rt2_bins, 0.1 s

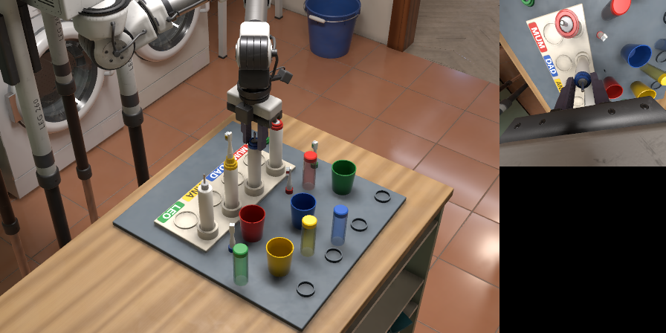R 642 21 170, 0 1 -100, 100 -2 0, 29. Base. Camera 1347 -955 1151, -45 61 -66, 81 59 -1

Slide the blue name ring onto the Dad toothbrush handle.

0 128 128 128 128 128 128 160 128 128 128
